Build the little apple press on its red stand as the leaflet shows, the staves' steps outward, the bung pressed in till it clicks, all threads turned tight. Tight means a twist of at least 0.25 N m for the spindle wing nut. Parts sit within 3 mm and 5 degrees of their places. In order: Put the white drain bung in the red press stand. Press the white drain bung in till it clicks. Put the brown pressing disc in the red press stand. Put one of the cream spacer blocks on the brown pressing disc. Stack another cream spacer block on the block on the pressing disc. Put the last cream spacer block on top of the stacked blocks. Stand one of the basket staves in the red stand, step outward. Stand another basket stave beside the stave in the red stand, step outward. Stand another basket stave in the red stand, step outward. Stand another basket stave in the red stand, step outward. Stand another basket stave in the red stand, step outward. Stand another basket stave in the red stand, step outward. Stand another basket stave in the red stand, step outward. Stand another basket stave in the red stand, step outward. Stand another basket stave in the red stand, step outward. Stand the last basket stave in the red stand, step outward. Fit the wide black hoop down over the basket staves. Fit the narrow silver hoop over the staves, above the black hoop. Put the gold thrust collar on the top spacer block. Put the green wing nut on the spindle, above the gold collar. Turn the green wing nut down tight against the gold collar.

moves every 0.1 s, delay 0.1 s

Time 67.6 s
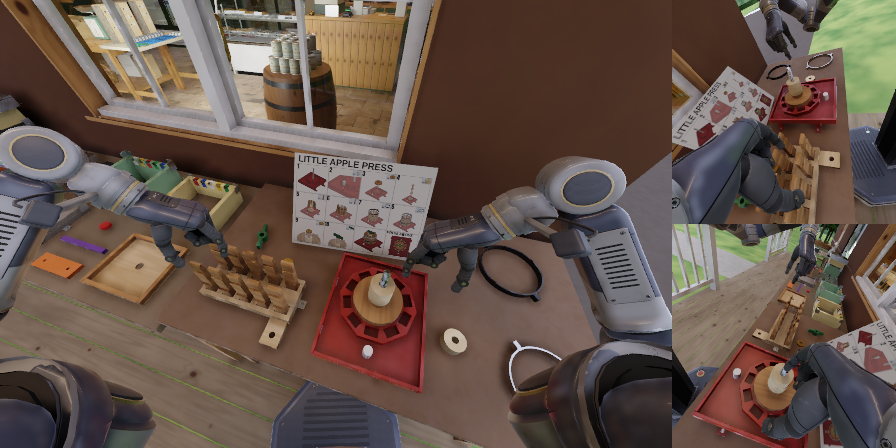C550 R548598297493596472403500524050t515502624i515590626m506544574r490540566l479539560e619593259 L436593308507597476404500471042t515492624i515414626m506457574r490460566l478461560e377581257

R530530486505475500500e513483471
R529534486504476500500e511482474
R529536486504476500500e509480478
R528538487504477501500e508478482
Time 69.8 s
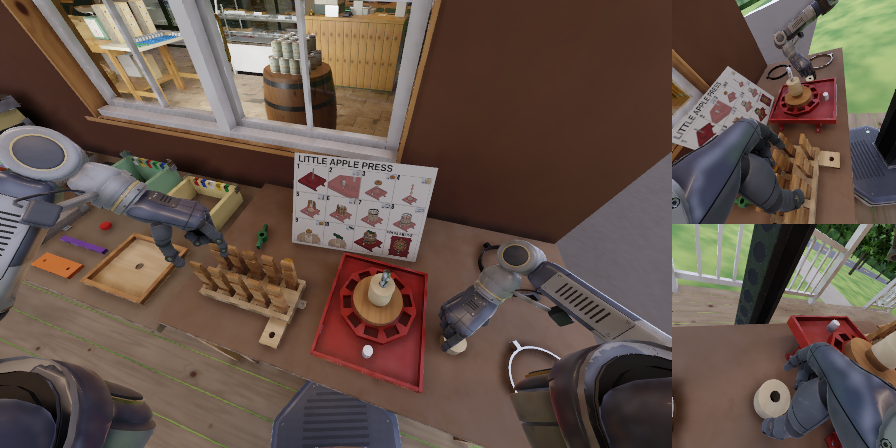C550 R574648287508598485412500453050t515502624i515590626m506544574r490540566l479539560e624585243 L436593308507597476404500472042t515492624i515414626m506457574r490460566l478461560e377582257

R502510500
R502513500i500496500
R501514499t500504500i500496500
R500512499t500504500i500496500
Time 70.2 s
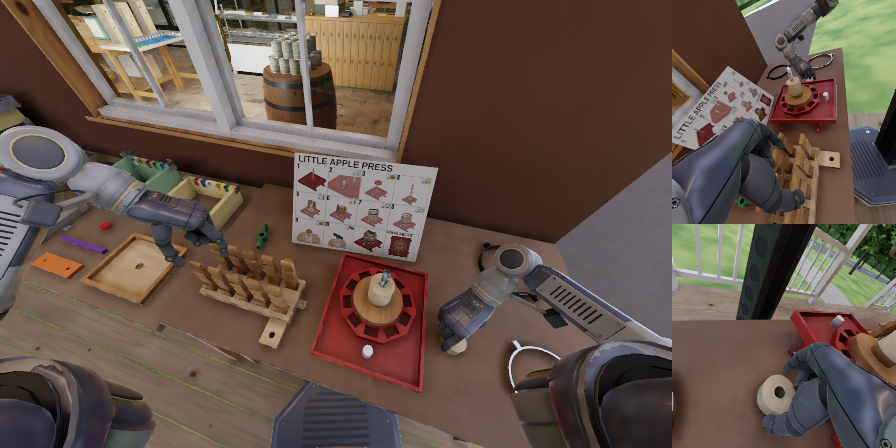C550 R575653287508598484412500453042t515507624i515585626m506544574r490540566l479539560e623588243 L436593308507597476404500472042t515492624i515414626m506457574r490460566l478461560e377582257

R501509500t500504500i500496500
R500504499t500504500i500496500
Rt500504500i500496500
R500500499i500495500
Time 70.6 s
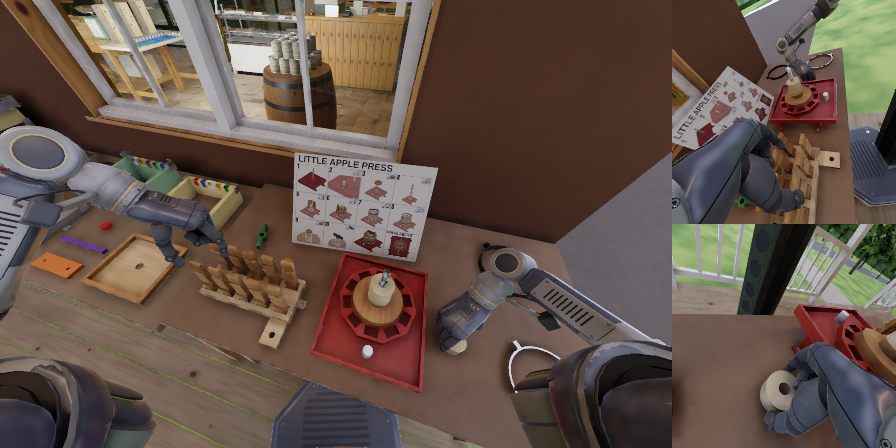C550 R575655287508598485412500453034t515513624i515579626m506544574r490540566l479539560e622589243 L436593308507597476404500472042t515492624i515414626m506457574r490460566l478461560e377582257

Rt500503500i500495500
Rt500504500i500495500
Rt500503500
Rt501511499i501489498m500500498r500501498l500500498
Rt501519497i502482496m500500497r500500497l501500497
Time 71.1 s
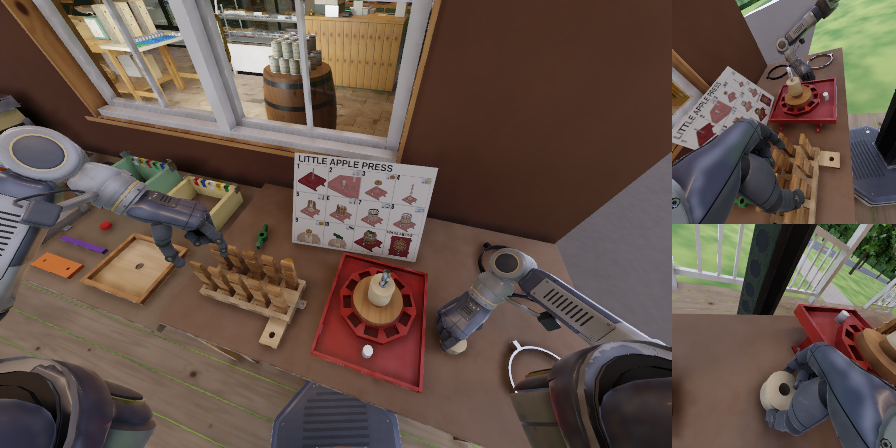C550 R575655287508598485412500453032t515514625i515577626m506544574r490540566l479539560e622589243 L436593308507597476404500472042t515492624i515414626m506457574r490460566l478461560e377582257

Rt501521496i502481495m500500497r500500497
Rt501522496i502480496m500500497r500500497l501501497
Rm500500497r500500497
R500496499m500500497r500500497l500500498
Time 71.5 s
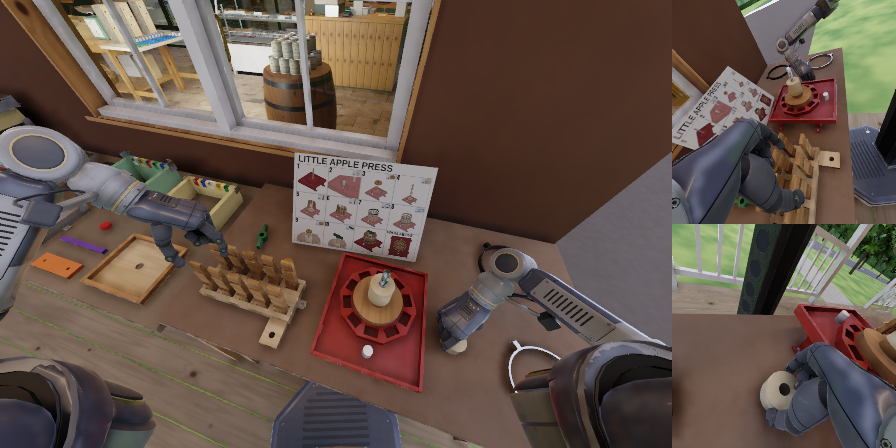C550 R575656287508598485412500453030t515515624i515576625m506544570r490540562l479540556e622589243 L436593308507597476404500472042t515492624i515414626m506457574r490460566l478461560e377582257

R500492499i502479495m500500497r500500497l500500498
R498485500500501500500e503492501
R495477501500503500500m500500497r500501497l500501498e504489502
R492469503500505500500e504489501
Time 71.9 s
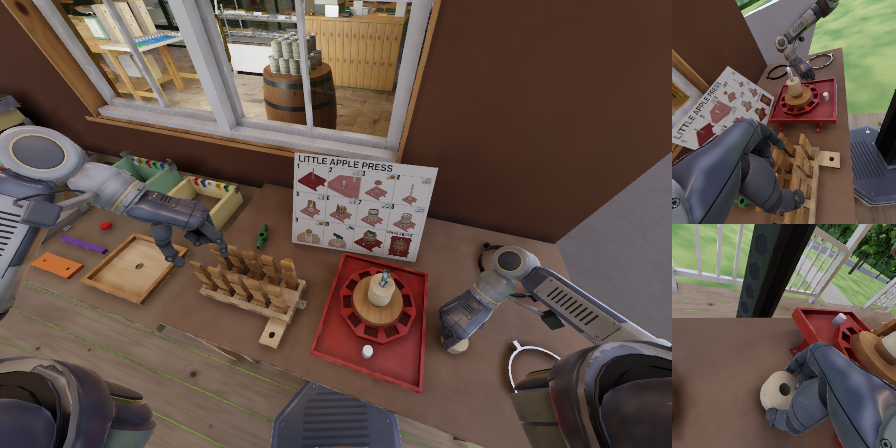C550 R575651287508598484411500455030t515515624i514575625m506544566r490540559l479540553e624586243 L436593308507597476404500472042t515492624i515414626m506457574r490460566l478461560e377582257

R488463505500507500500m500500497l500501498e504489502
R483459506500509500500m500501498r499501499e503489505
R480457507500511500500e503488507
R478457508500512500500e503487510
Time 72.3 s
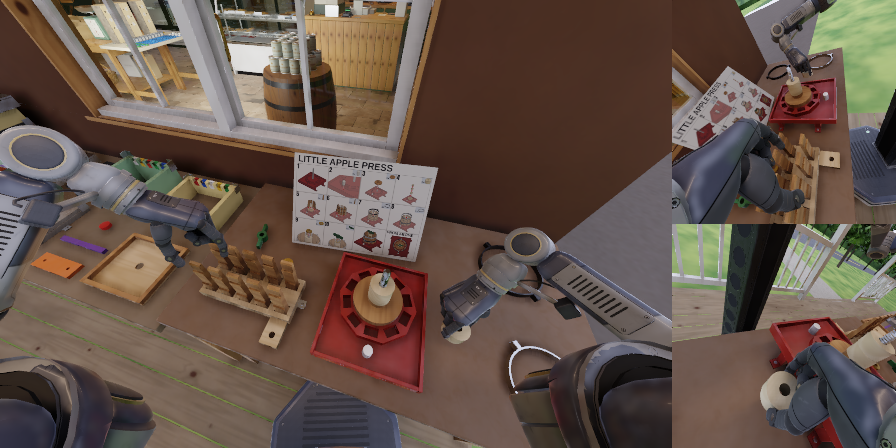C550 R568634290506598484406500466030t515515624i514575625m506545563r490541556l478541551e625580245 L436593308507597476404500472042t515492624i515414626m506457574r490460566l478461560e377582257

R477457509500513501500i504479496r500502499e503486511
R477457509500513501500e503484512
R477458509499513500500e503481515
R474460510500515500500e502480516
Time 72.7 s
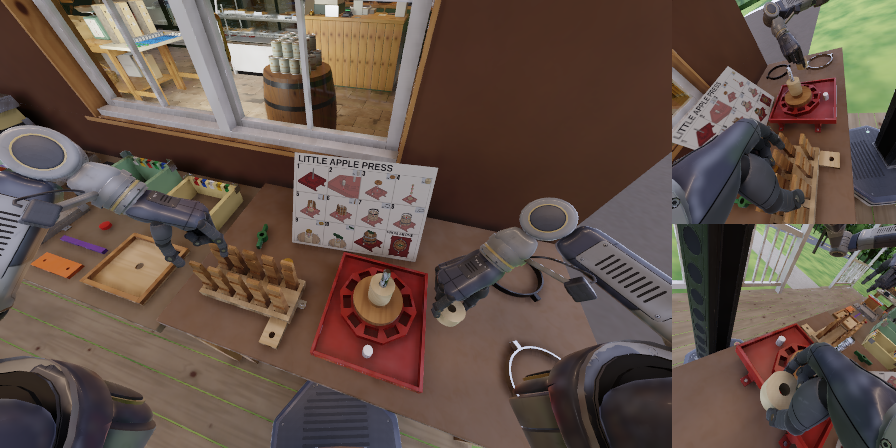C550 R558614294503599483401500484030t515515624i516575626m506545563r490543556l478541551e627572250 L436593308507597476404500472042t515492624i515414626m506457574r490460566l478461560e377581257

R472462511500516500500e500480519
R470464512500517500500e499478521
R468466513500518501500e499473520
R467470512500519501500
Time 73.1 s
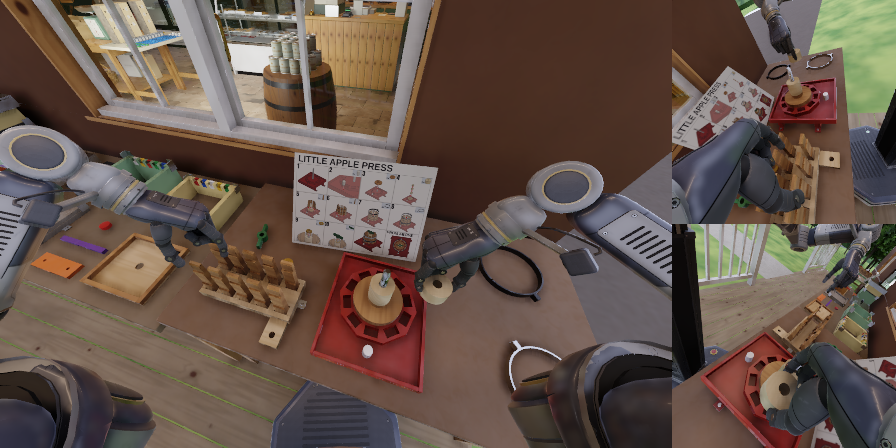C550 R544597299499599483400500509030t515515624i516575626m506545563r490543556l478541551e626561259 L436592308507597476404500472042t515492624i515414626m506457574r490460566l478461560e377581257

R468476512500519500500
R472486511500516500500
R477496508500513501500
R484505505500510501500e495488509
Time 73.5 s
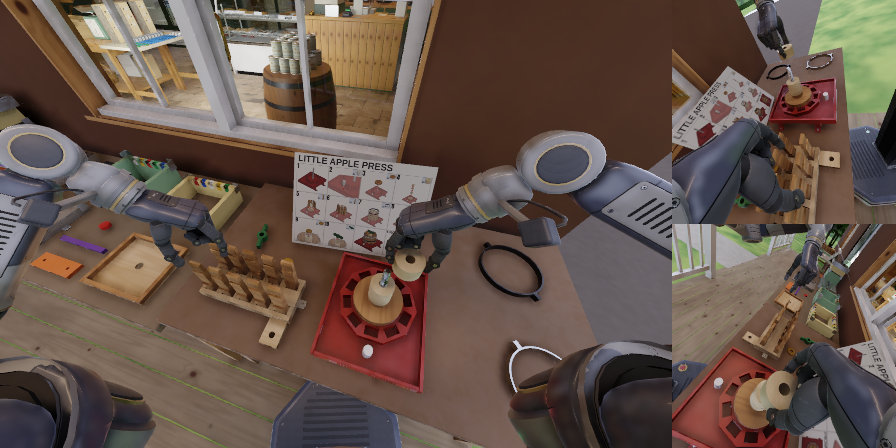C550 R531588305494599484406500534030t515515624i516575626m506545563r490543556l478541551e624551267 L436592308507597476404500472042t515492624i515414626m506457574r490460566l478461560e377581257

R491510503500506500500e498492505
R497511501
R499510499
R500506499
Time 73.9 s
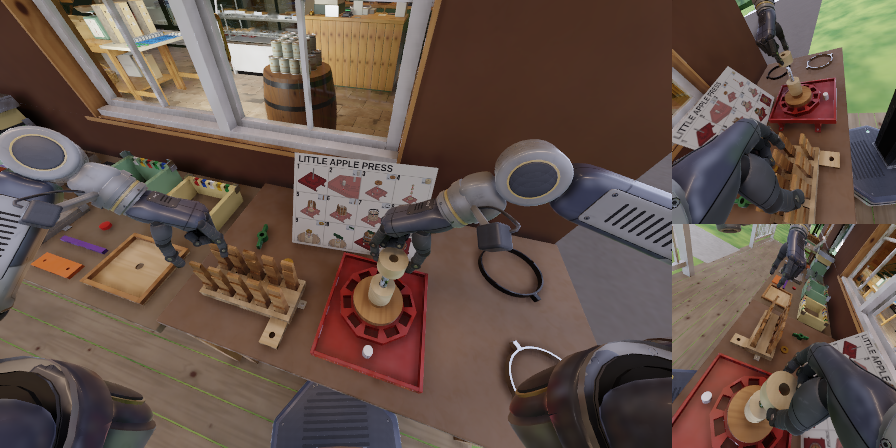C550 R527593306493598484409500541030t515515624i516575626m506545563r490543556l478541551e623550269 L436593308507597476404500472042t515492624i515414626m506457574r490460566l478461560e377582257

hold
R501500499
hold
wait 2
R500502499
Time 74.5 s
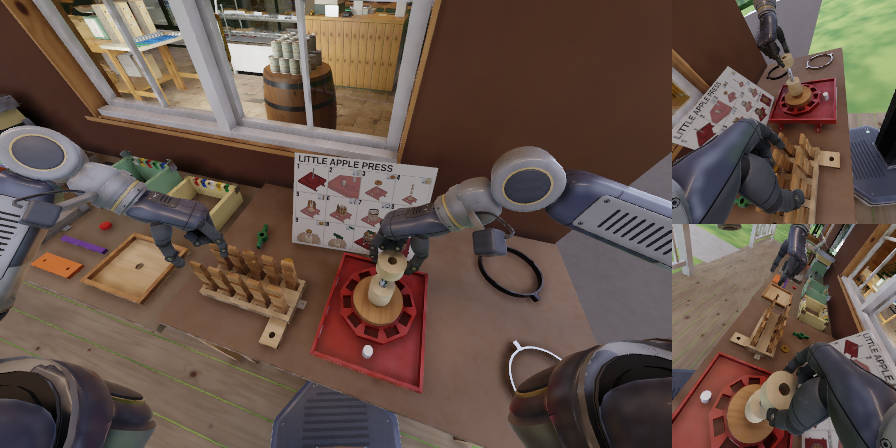C550 R527594306493599484409500541030t515515624i516575626m506545563r490543556l478541551e623550269 L436593308507597476404500472042t515492624i515414626m506457574r490460566l478461560e377582257

R500504499501501500500
R500507499
R500509499501500500500
R500511499
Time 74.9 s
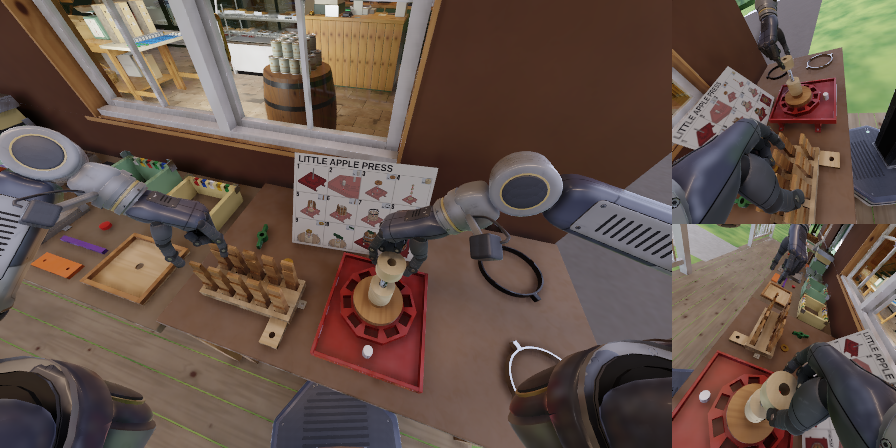C550 R527597306493599485409500542030t515515624i516575626m506545563r490543556l478541551e623552268 L436593308507597476404500471042t515492624i515414626m506457574r490460566l478461560e377582257

R500513499e500503501
R500518499e500505501
R500522499e500510502
R500521499e502511501
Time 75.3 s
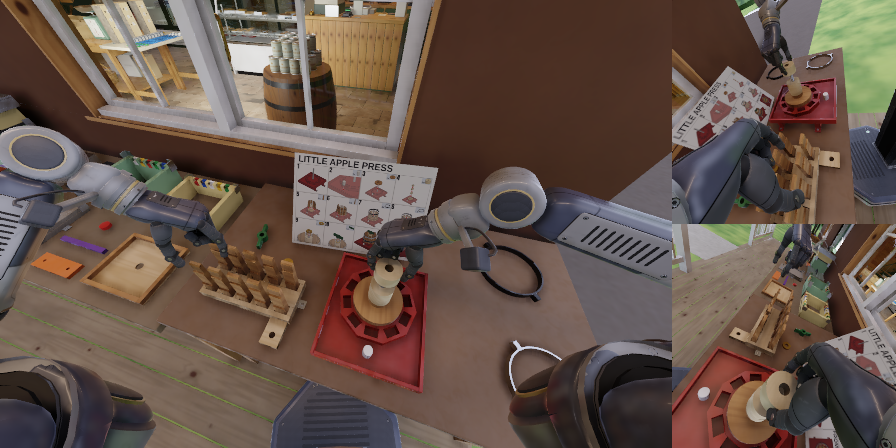C550 R527604307493599485409500542030t515515624i516575626m506545563r490543556l478541551e624554269 L436592308507597476404500471042t515492624i515414626m506457574r490460566l478461560e377581257

R500518499e500508502
R501512499t502521496i501479495e501504500
R501506499e500502500
hold
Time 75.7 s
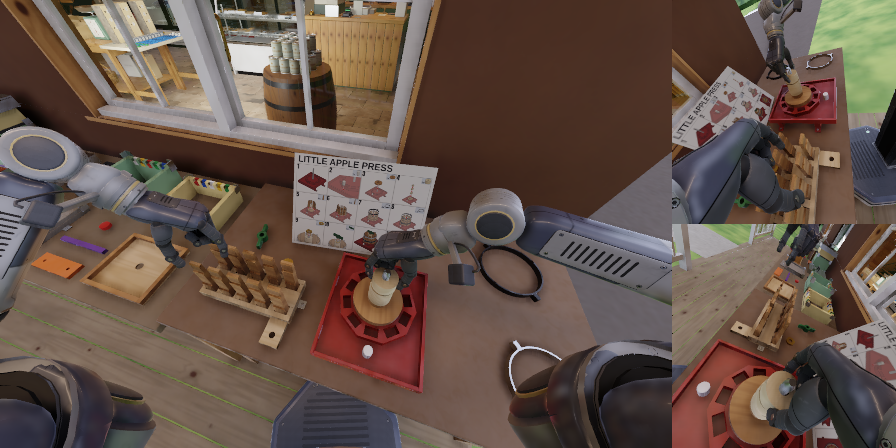C550 R527611307493599485409499542030t516515624i515575625m506545563r490543556l478541551e624557269 L436593308507597476404500471042t515492624i515414626m506457574r490460566l478461560e377582257

hold
hold
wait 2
Lt500501500i500499500m500500501
Lt500505501i502494501m499499512
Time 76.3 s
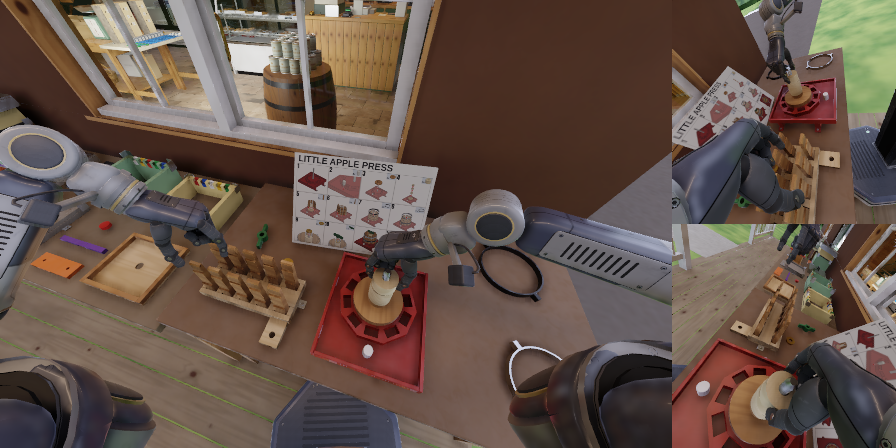C550 R527611307493599486409500542030t516515624i514575625m506545563r490543556l478541551e624557269 L436592308507597476404500471042t515492624i515414626m506457574r490460566l478461560e377581257

Lt500512500i505487500m498487534
Lt500516499i506486499m499456547
Rt499521496 Lt500514498i507487498m501443536
Lm502458514
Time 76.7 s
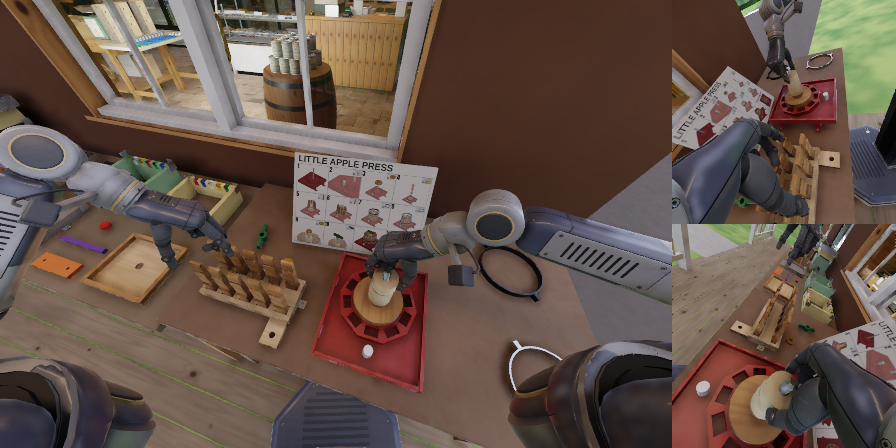C550 R527611307493599486409500542030t516515624i514575625m506545563r490543556l478541551e624557269 L436592308507597476404500472086t515509624i522398625m505418624r490460566l478461560e377581257

Lm502476501
hold
Lm500494500
hold
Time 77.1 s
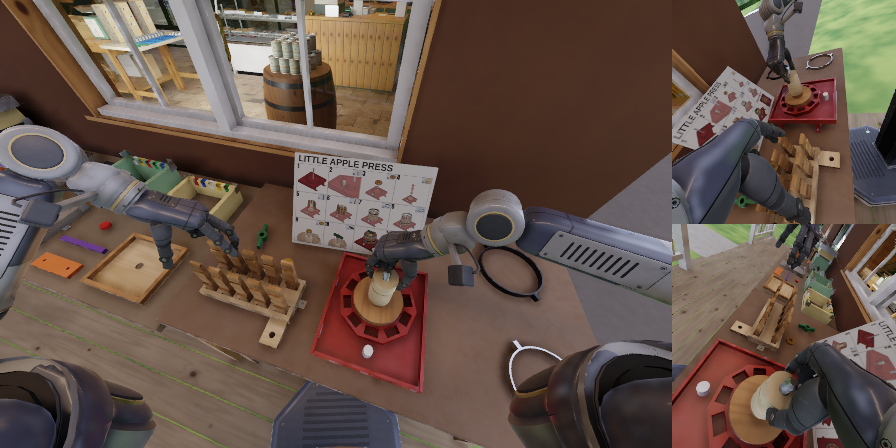C550 R527611307493599486409500542030t516515624i514575625m506545563r490543556l478541551e624557269 L436592308507597476404500472096t515512623i524394624m506394625r490460566l478461560e377581257

Rt499511499i501489499 L501500499500499500500t500493501i500508501m500510500
R500501499t501500500i500499500 L501502500501498500500t500489501i500511501m500512500
Rt500498500i500501500 L500504500501496500500t500485501i500513500m500512500
Rt500498500i500503500 L500506500502493500500t500488500i500511500m500512500
R500499499t499497500i500503500 L501508501503491501500t500488500i500512500m500512500
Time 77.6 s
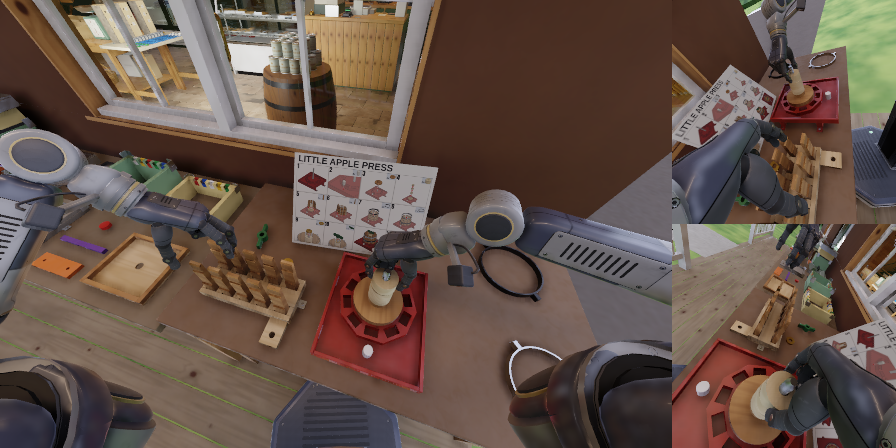C550 R527611307493599486409500542033t516513625i514577626m506545563r490543556l478541551e624557269 L436594309508597478406500467076t515498625i524408625m506407625r490460566l478461560e377583254

R500496499t499493500i500508500m500499503r500499502l500499502 L501510501503489502500t500487500i500512500m500512500
R501493499t499493500i500509500m500499507r500496503l501497503 L501512502503486502500t500487500i500512500m500512500e500507483
R501490499t500496500i501507500m500498507r500499505l501498505 L501515502504483502500t500490500i500511500m500512500e502509480
R500486499t500499500i501503500m500500506r500499503 L501517503504482502500t500492500i500505500m500505500e503512479
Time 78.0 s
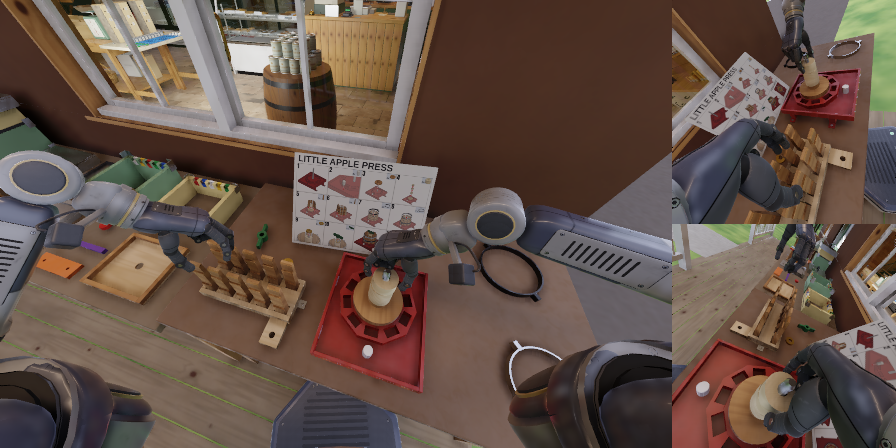C550 R527610307493599486409500542043t515507625i514586626m506544568r490541558l479539553e624556269 L437599310509598484414500449045t515483625i524423625m506423625r490460566l478461560e378587247

R500482499m500500505r500501505 L502518503504481503500t500498500i500504500m500504500
R500480499l500500502 L502518503504480503500t500501500i500501500m500501500
R500481499 L502518503504480504500t500491498i499507499m500507498r500500499l500500499
R500485499r500500502l500500502 L502518503504481504500t500498500i500501500m500501500r499500500l501500500
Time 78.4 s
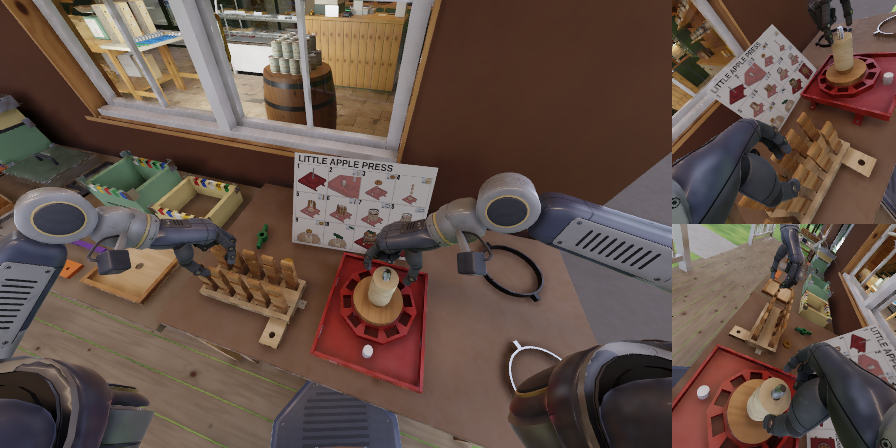C550 R527602307493599486409500542044t515506625i515588626m506543574r490541564l479539557e624553269 L437608312508599492433500426036t515479625i524428625m506429625r490460566l478461560e380593238

R500489499e501494499 L502517504503481504500t500490498i499505499m500505499r500500499l501500499
R500493499l500500502e500496500 L502516503503483504500t500503501i500498501m500498501r500500501l500500501
Rr500499501e501500500 L502513502503486504500
L501511502502488503500m500497501
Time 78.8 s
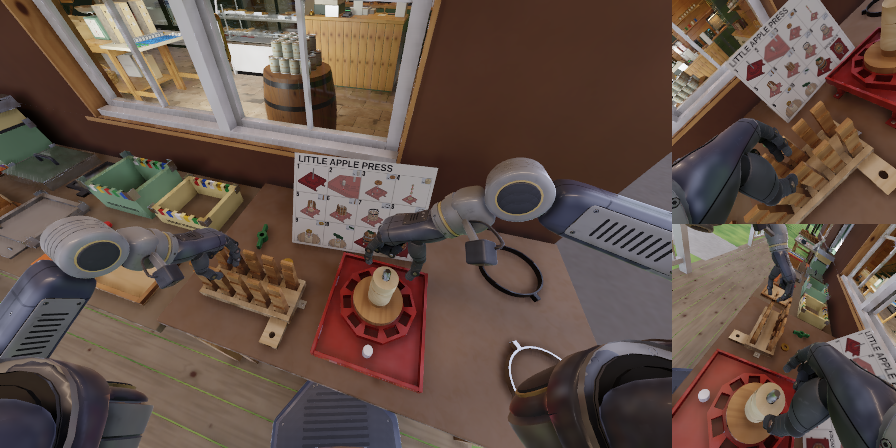C550 R527598307493599486409500542044t515506625i515588626m506543574r490541565l478539559e623552269 L438616314504600498455500410028t515474624i523431625m506431625r490460566l479461560e382597235

L501509502501490502500i500499500
L501506501501492502500
L501504500501495502500
L500502500500497501500
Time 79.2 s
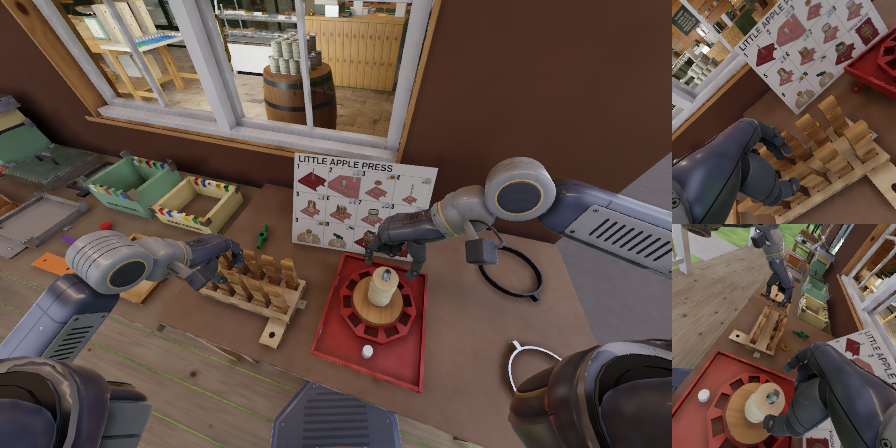C550 R527598307493599486409500542044t515506625i515588626m506543574r490540566l478539560e623552269 L438619316500600500469500405033t515477625i523430626m506430626r490460566l478461560e384599235

L500501499
L500500499
hold
hold
L500505498t500494500i500506500m500506500e500500496
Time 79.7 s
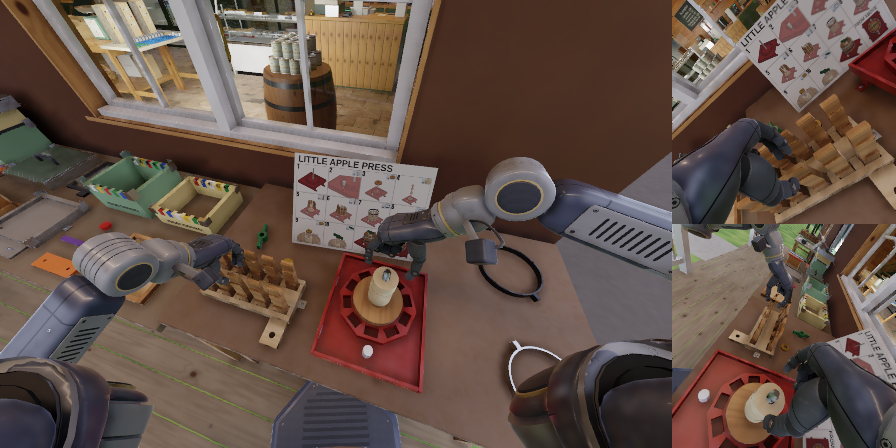C550 R527598307493599486409500542044t515506625i515588626m506543574r490540566l478539560e623552269 L438620316500600500471500404033t515477625i523430626m506430626r490460566l478461560e384600236

L500510497
L499513498t500494500i500507500m500506500
L499514498t500495500i500507500m500506500
L500511499t500495500i500507500m500506500
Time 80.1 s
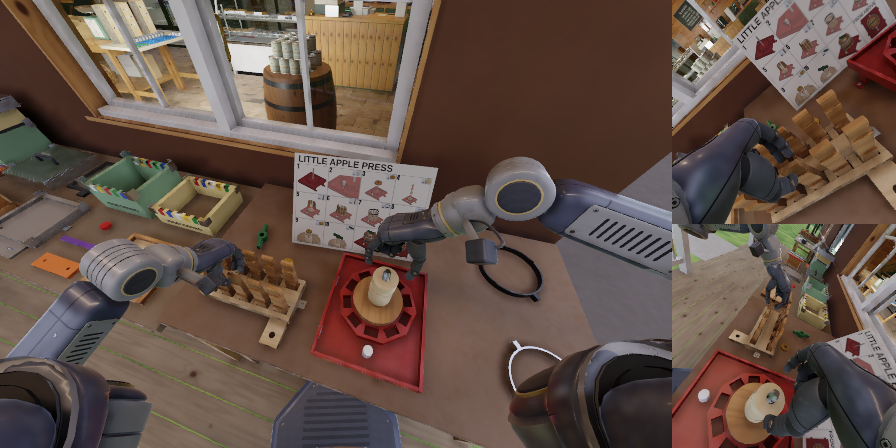C550 R527598307493599486409500542044t515506625i515588626m506543574r490540566l478539560e623552269 L438625315500600500471500404020t515471625i523437626m506436626r490460566l478461560e386602232

L500508499t500495500i500507500m500506500
L500504499t499495500i500507500m500506500
Lt499494500i500507500m500506500
Lt500498499i500503499m500501499
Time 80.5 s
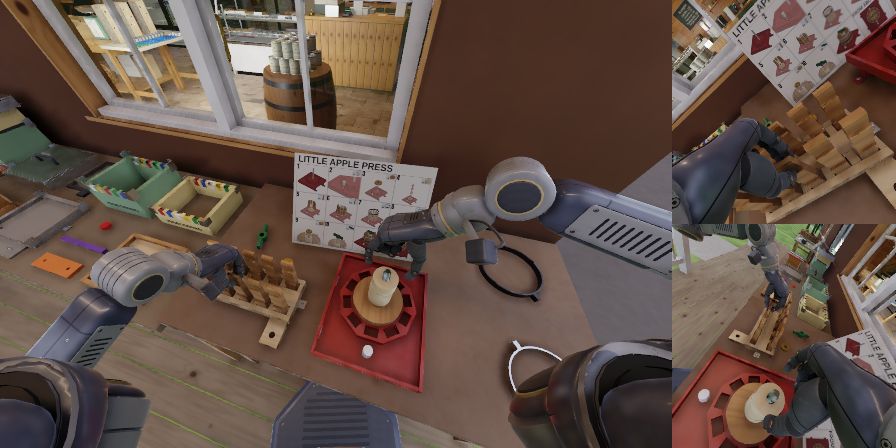C550 R527598307493599486409500542044t515506625i515588626m506543574r490540566l478539560e623552269 L438628315500600500471500404008t515466625i524444627m506443626r490460566l478461560e386603231

L500500499t501491497i499505498m500503498r500500499l501500499
Lt502484494i498508496m499506496r500500497l501500497
Lt503478492i498508496m499508496
Li498507496r500500497l501500497
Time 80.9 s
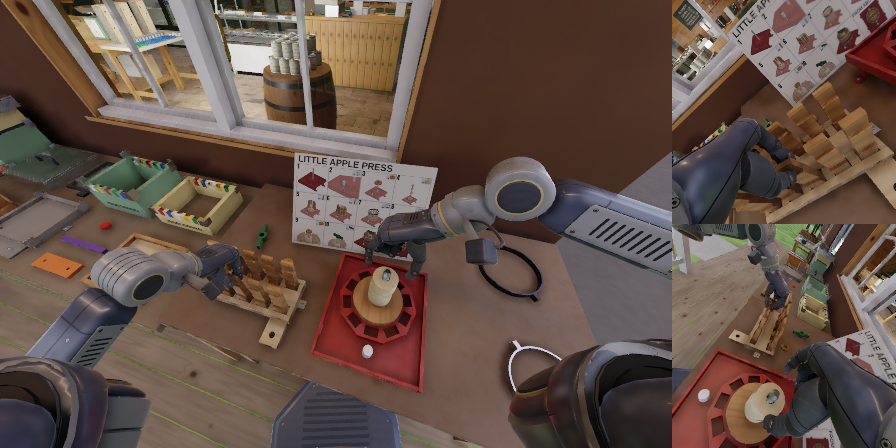C550 R527598307493599486409500542044t515506625i515588626m506543574r490540566l478539560e623552269 L438628315500600500471500404006t515466625i524447626m506445625r490460564l479461558e386603231

L500500499t503480493i498507496m500506497r500500497l501500497
Lt503480493i498509495r500500497
Lr500500497l500500498
Lm499507497r500500497l500500498
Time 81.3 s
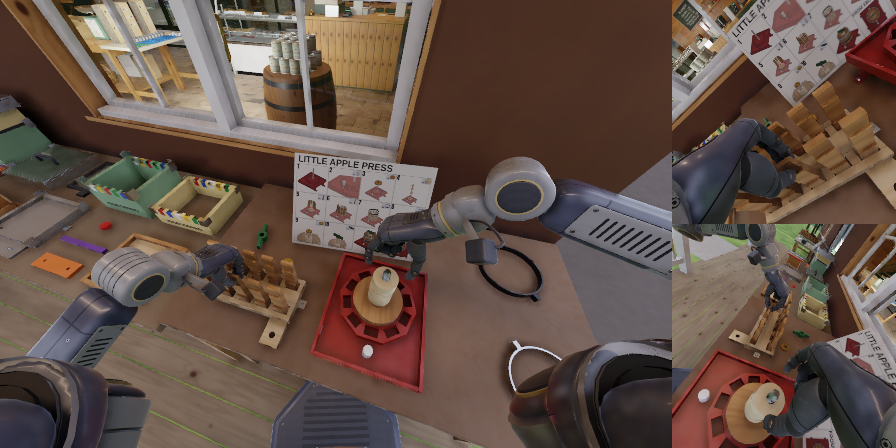C550 R527598307493599486409500542044t515506625i515588626m506543574r490540566l478539560e623552269 L438628315500600500471500404005t515465624i524445626m507444625r490460561l479461555e387603231

L500497499
L500495499r500499498l500499498
L501491499
L501488499
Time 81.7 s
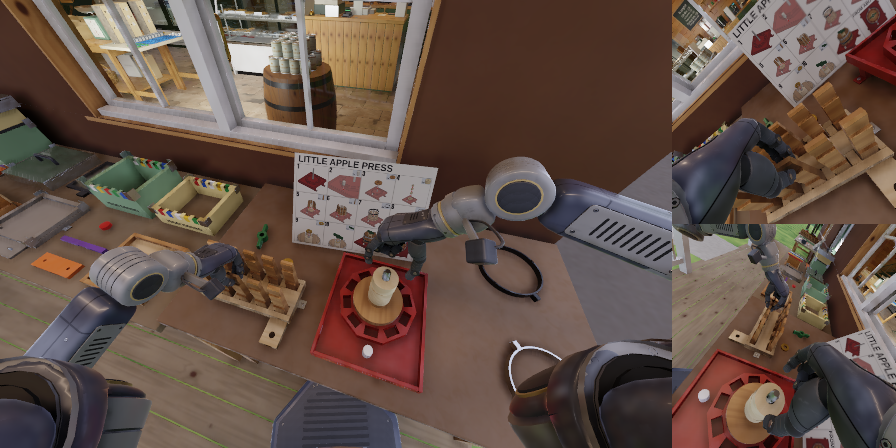C550 R527598307493599486409500542044t515506625i515588626m506543574r490540566l478539560e623552269 L438626315500600500470500404005t515465624i524445626m506444625r490460558l479460553e386602232

L500488499r499499499l500499499
L500489499
L500490499
L500493499500499500500r500499499l500499499
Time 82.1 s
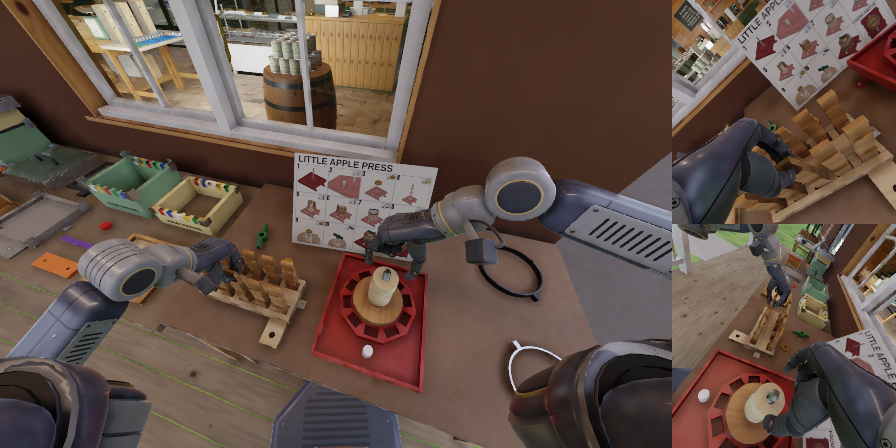C550 R527598307493599486409500542044t515506625i515588626m506543574r490540566l478539560e623552269 L438621315500600500470500404005t515465624i524445626m506444625r490459557l478459552e384600234

hold
hold
hold
R500498499 L500498499
R500494499e500493499 L500493499e499492500
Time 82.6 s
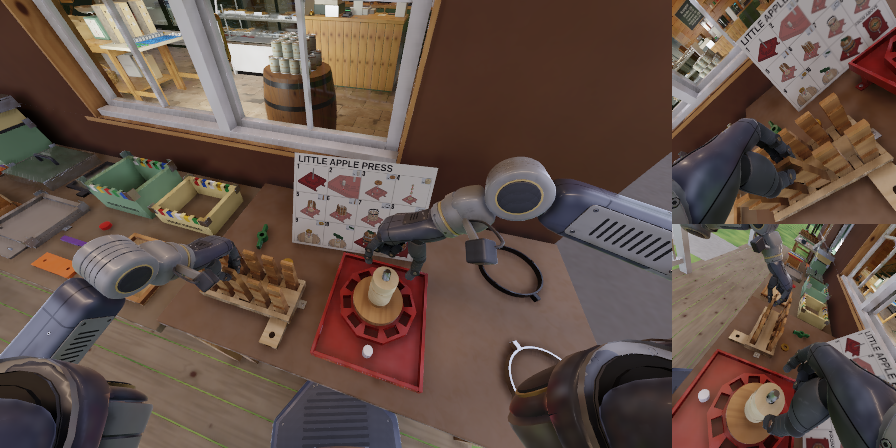C550 R527598307493599486409500542044t515506625i515588626m506543574r490540566l478539560e623552269 L438620315500600500471500404005t515465624i524445626m506444625r490458556l478458551e384600235

R501488499e500486499 L500487499e499486499
R501482499e500482499 L500482499e500481499
R500477499e500479500 L500477499e499478501
R500473499e500477500 L500473499e498476504
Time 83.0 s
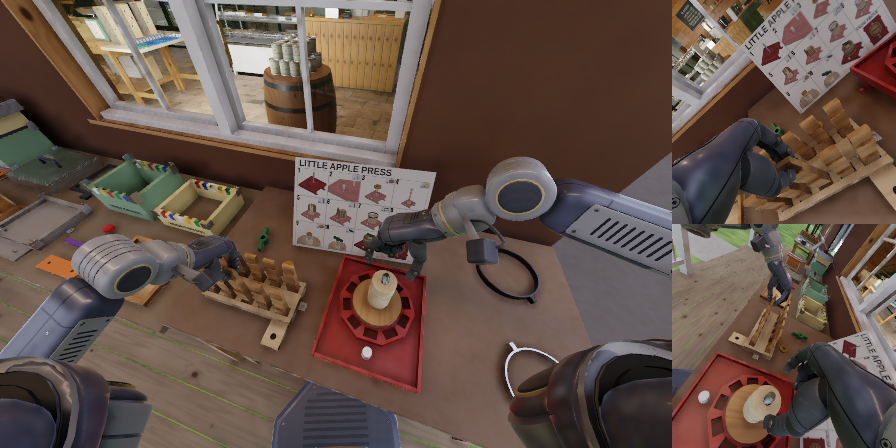C550 R527597307493599486409500542044t515506625i515588626m506543574r490540566l478539560e623550268 L438620315500600500471500404005t515465624i524445626m506444625r490458556l478458551e383598235

R500474499e500478500 L501474499e498478503
R500478499e500480500 L500478499e500479501
R500480498e500480500 L500479499e500480500
R500480498e500480500 L500479499e500480500
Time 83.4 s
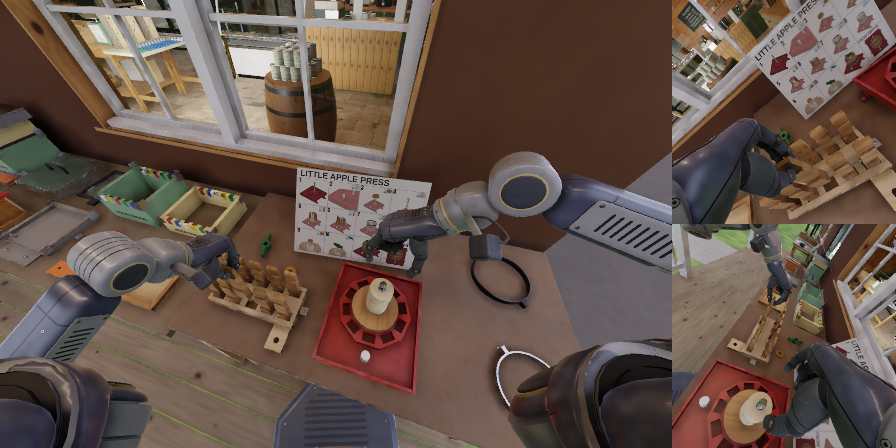C550 R527596307493599486409500542044t515506625i515588626m506543574r490540566l478539560e623550268 L438619315500600500471500404005t515465624i524445626m506444625r490458556l478458551e383597236

R500480499e500480500 L500479499e500479500
R500478499e500479500 L500479499e500479500
R500479499e500479500 L500479499e500479500
R500480499e500479500 L500479499e500479500
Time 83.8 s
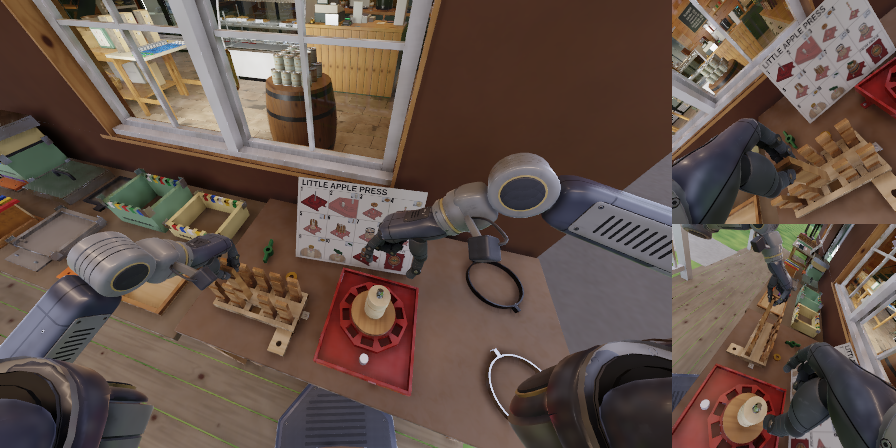C550 R527596307493599486409500542044t515506625i515588626m506543574r490540566l478539560e623550269 L438619315500600500471500404005t515465624i524445626m506444625r490458556l478458551e383597236

R500479499e500479500 L500479499e500479500
R501478499e500479500 L500478499e500479500
R501479499e500480500 L500479499e500479500
R500484499e500481500 L501483499e501481498
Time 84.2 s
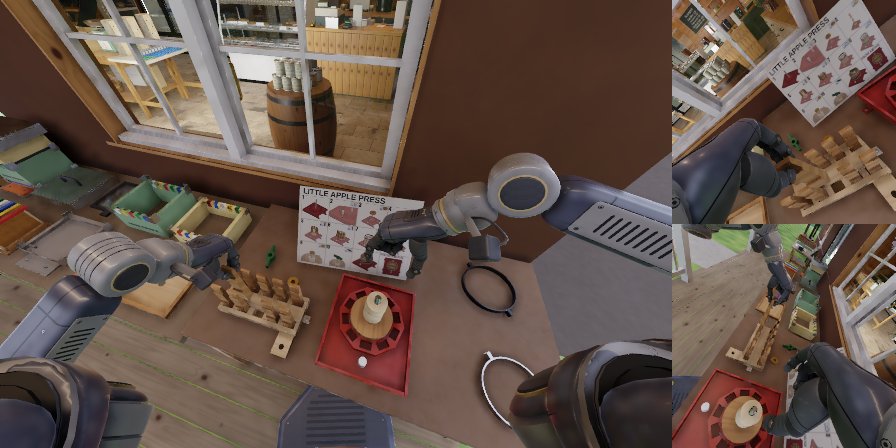C550 R527596307493599486409500542044t515506625i515588626m506543574r490540566l478539560e623550268 L438619315500600500471500404005t515465624i524445626m506444625r490458556l478458551e383597236

R500490498e500486500 L501490499e502487497
R500495498e500494500 L500496498t503481493i497511495r500499499
hold
L500498499
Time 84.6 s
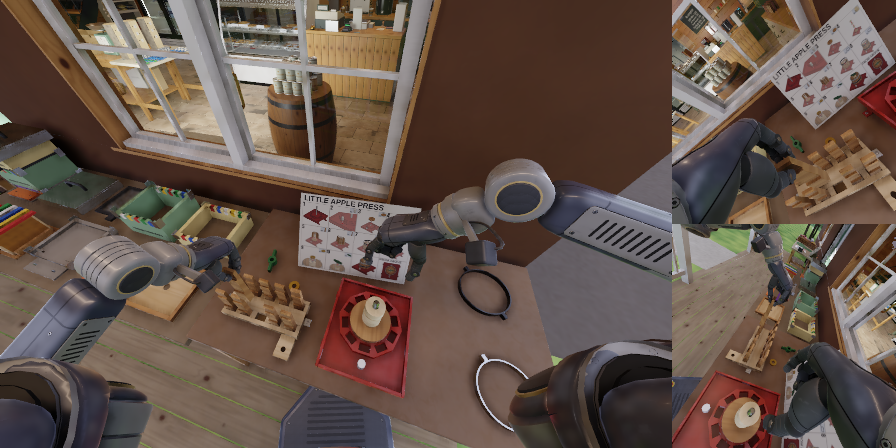C550 R527598307493599486409500542044t515506625i515588626m506543574r490540566l478539560e623551268 L438621315500600500471500404005t515465624i524445626m506444625r490458556l478458551e384599235

hold
R500499499
L501499499500501500500
R503501501500501500500 L504500499500503500500
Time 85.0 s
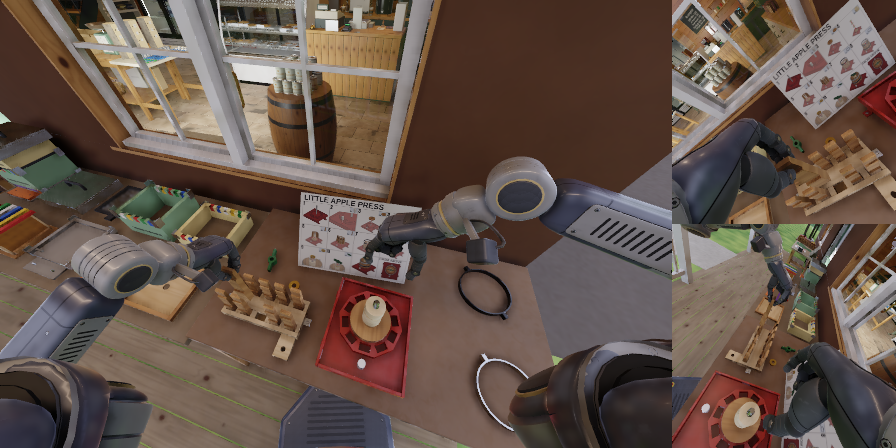C550 R527598307493599486409500542044t515506625i515588626m506543574r490540566l478539560e623551268 L438620315500600500471500404005t515465624i524445626m506444625r490457555l478458551e383599235

R507504503501502500500 L507500499500506500500
R514507507501504500500 L513501500500511500500
R519511511501505500500 L519502501501516500500
R525515515501506499500e506507483 L526503501501522499500
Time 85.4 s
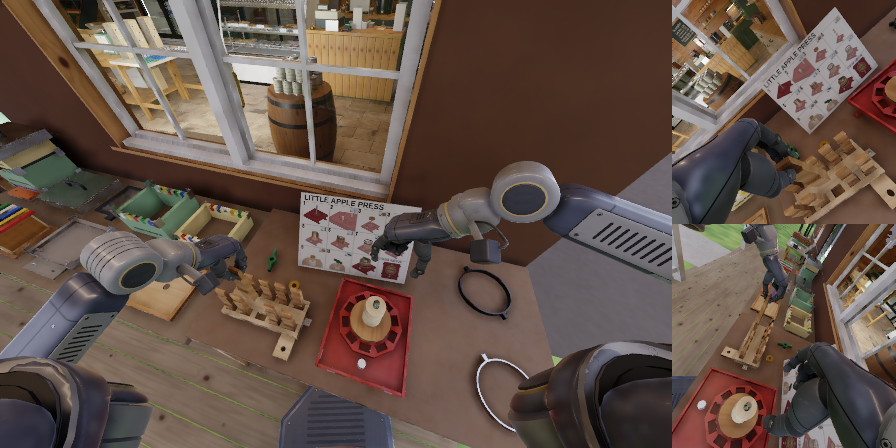C550 R532601310492599487412499547044t515506625i515588626m506543574r490540566l478539560e625554264 L443621316500600500455500410005t515465624i524445626m506444625r490457555l478458551e383599239

R530517518502508499500 L531504502500526499500
R532518519502509498500 L532504502500528500500
R533519520502510498500 L533504502500529500500e501493534
R532519520502509498500 L534504502500530499500e504493537
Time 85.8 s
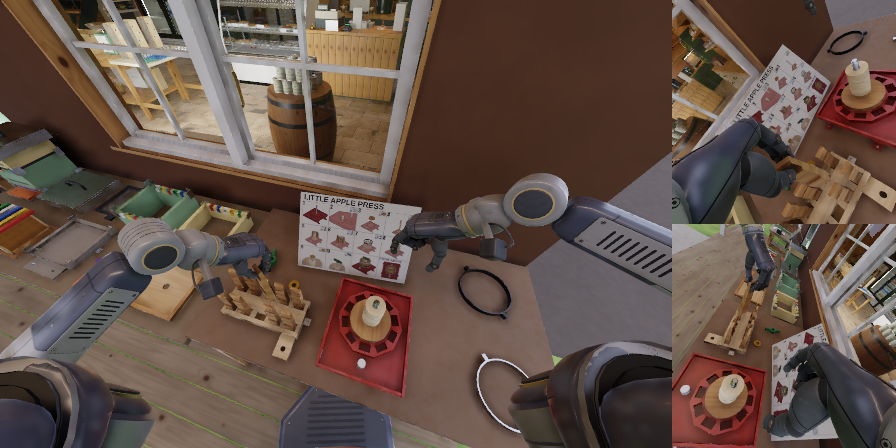C550 R546609320493599490419500558044t515506625i515588626m506543574r490540566l478539560e627559256 L458623317500600500422500437005t515465624i524445626m506444625r490457555l478458551e383597252

R531518518502508499500 L534504502500530499500
R526515515502507499500 L533504502501529499500
R521512512502506498500e500503496 L533504502501529499500
R514508508501505498500 L534505502500530500500
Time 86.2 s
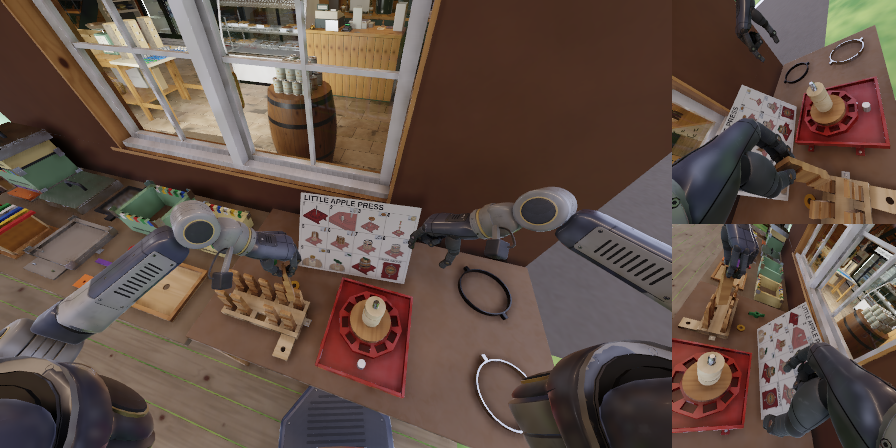C550 R558617327494600494426500567044t515506625i515588626m506543574r490540566l478539560e627563252 L473626318501600500402501478005t515465624i524445626m506444625r490457555l478458551e388596270

R509504505 L533505502500530500500
R504502502 L533504502500529499500
L533504502500529499500e531493541
L534504502501530499500e535491540
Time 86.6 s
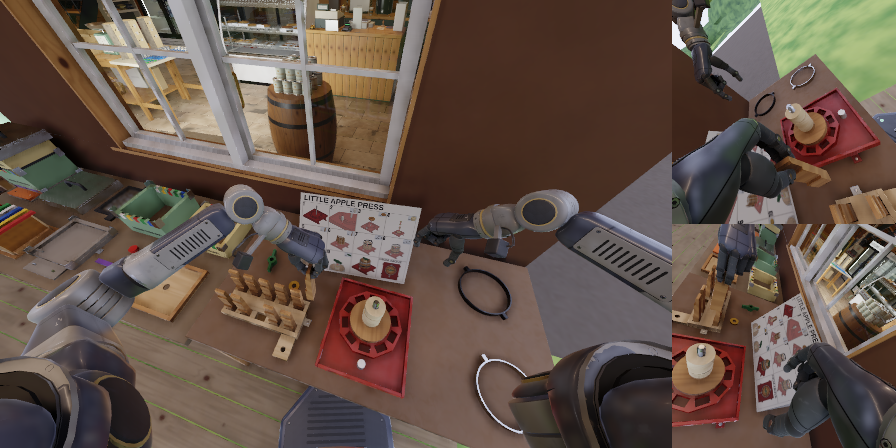C550 R561618329494600494427500569044t515506625i515588626m506543574r490540566l478539560e627563251 L488628320501600499403502524005t515465624i524445626m506444625r490457555l478458551e400593289

L534504502501530499500e539491537
L533504501500529500500
L533504502500529500500
L533505502500529499500
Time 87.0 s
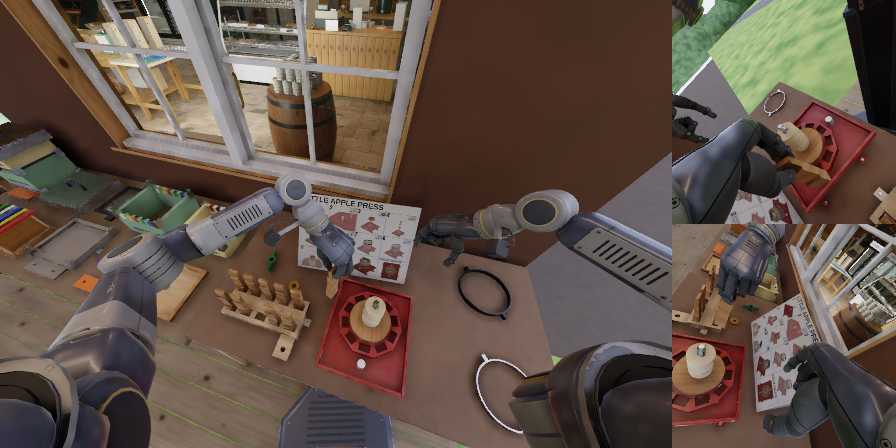C550 R561618329494600494427500568044t515506625i515588626m506543574r490540566l478539560e627563251 L503630321501600498424502565005t515465624i524445626m506444625r490457555l478458551e419589305

L532505502500529499500
L529509501501526500500e552488517
L525514501501523500500e549491511
L519520501500518500500e541498504
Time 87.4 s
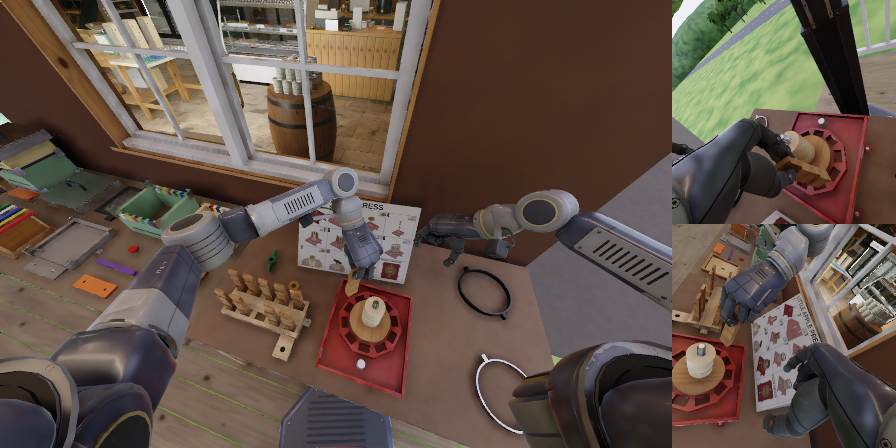C550 R560618328494600494427500568044t515506625i515588626m506543574r490540566l478539560e627563251 L517635322501600498456502590005t515465624i524445626m506444625r490457555l478458551e442585312

L513523500500512499500e530502500
L506524499501507499500
L501522499501503500500
L499515499
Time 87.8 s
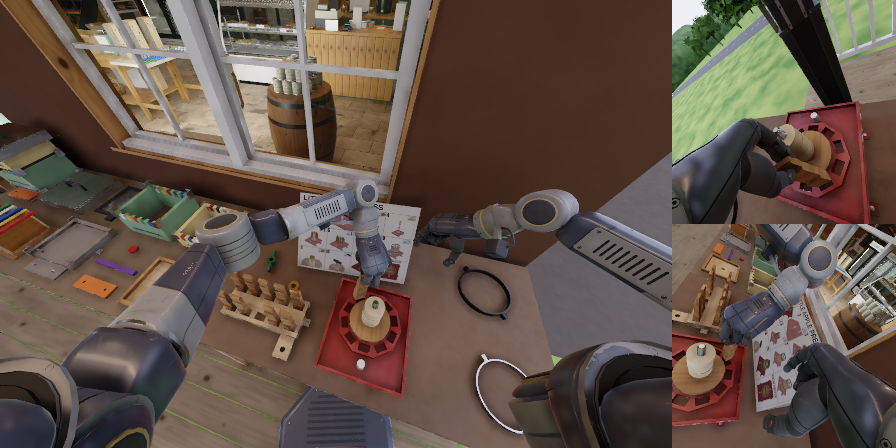C550 R560618328494600494427500568044t515506625i515588626m506543574r490540566l478539560e627563251 L521645322501600497468503595005t515465624i524445626m506444625r490457555l478458551e451587311

L499508499
L499503499
hold
hold
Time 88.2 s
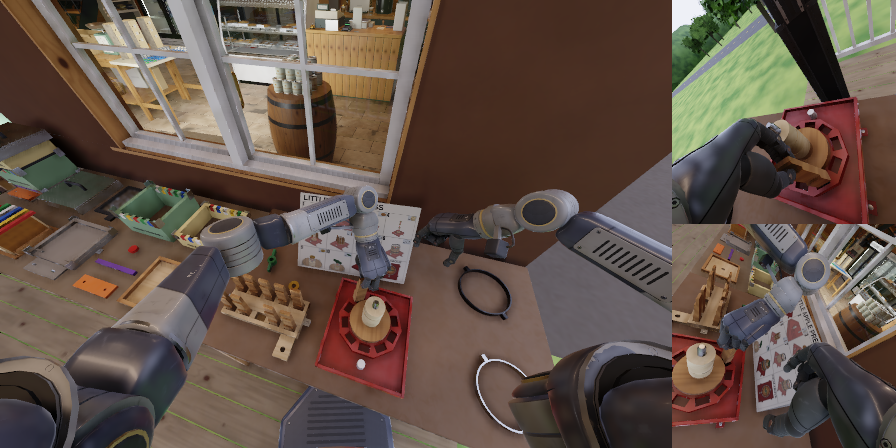C550 R560618328494600494427500568044t515506625i515588626m506543574r490540566l478539560e627563251 L521648322501600498468502595005t515465624i524445626m506444625r490457555l478458551e451588311

L499499499
hold
R498499499
R497499498
R498499498
hold
